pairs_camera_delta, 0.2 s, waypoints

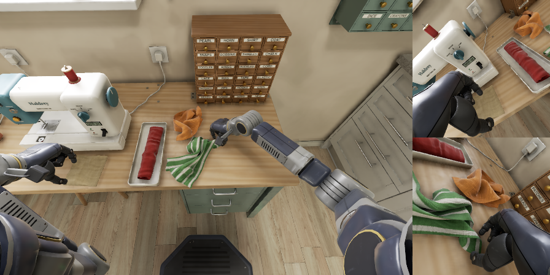R 52 11 797, 0 57 82, -64 -63 44, 22, tips 15 21 124, 15 73 125, 6 43 74, -10 40 66, -22 39 60. L -398 93 525, 0 57 82, 0 82 -57, 32, tips 15 -14 125, 15 -79 126, 6 -43 74, -10 -41 66, -22 -39 59. Base. Head 0 55. Camera 903, 0 -57 -82

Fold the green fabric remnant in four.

R: position x=+0 y=+2 z=+2 grip=-1 thumb thumb_x=+0 thumb_y=+0 thumb_z=+0 index index_x=+0 index_y=+0 index_z=+1 middle middle_x=-1 middle_y=+0 middle_z=+0 ring ring_x=+0 ring_y=+0 ring_z=+0 little little_x=+0 little_y=+0 little_z=+0 | L: grip=+1 thumb thumb_x=+0 thumb_y=+0 thumb_z=+0 index index_x=+0 index_y=+0 index_z=+0 middle middle_x=+0 middle_y=+0 middle_z=+0 ring ring_x=+0 ring_y=+0 ring_z=+0 little little_x=+0 little_y=+0 little_z=+0 | base forward=+0 left=+0 turn_left=+0.0
